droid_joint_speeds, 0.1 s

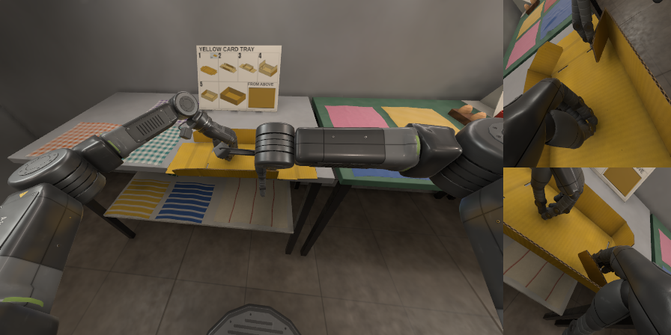R joints 107 18 -93 108 60 -86 89, 498 17 886, 0 0 -100, 100 5 0, 96, tips 15 -12 123, 21 107 123, 4 107 126, -12 107 122, -28 103 103. L joints 93 36 -78 68 110 -70 -51, 607 151 857, 1 -1 -100, -20 98 -1, 0, tips 14 -42 123, 21 -50 125, 4 -49 124, -12 -51 122, -27 -53 109. Torso joints 182. Base. Head 6 36. Camera 160 10 1266, 70 9 -71, 10 -99 -2

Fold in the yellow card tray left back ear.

[-0.01, -0.01, 0.00, 0.00, -0.01, 0.00, 0.02, 0.00, 0.000, 0.000, 0.000, 0.000, 0.000, 0.000, 0.000, 0.000, 0.000, 0.000, 0.000, 0.000, 0.000, 0.000, 0.000, 0.00, 0.00, 0.00, 0.00, 0.00, 0.00, 0.00, 1.00, 0.000, 0.000, 0.000, 0.000, 0.000, 0.000, 0.000, 0.000, 0.000, 0.000, 0.000, 0.000, 0.000, 0.000, 0.000, 0.000, 0.000, 0.000, 0.00, 0.00, 0.00]
